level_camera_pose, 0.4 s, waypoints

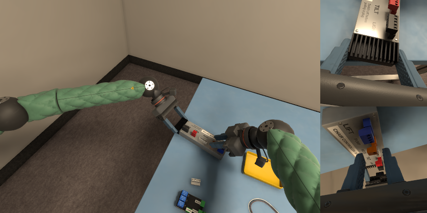R 219 570 343, -50 78 37, -60 0 -80, 29. L 98 618 454, 65 57 -49, -60 0 -80, 70. Camera 637, 2 74 67, 100 -2 0
R555642336450578537440500420029 L525654363565557451440500420070

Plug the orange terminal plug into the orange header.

R554641336450578537440500420029 L524654363565557450440499420060
